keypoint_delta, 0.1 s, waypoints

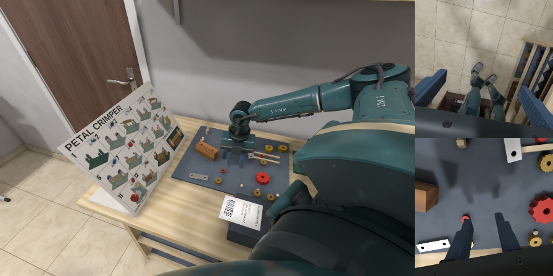R 102 518 467, 0 100 0, 98 0 -19, 35. L -466 288 -59, 0 100 0, 32 0 95, 110. Base. Head -42 41. Camera 587, 0 66 75, 100 0 0

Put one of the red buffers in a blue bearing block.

R467517499498500500498500500 L500500500502499500499499501 B500500500 E501500
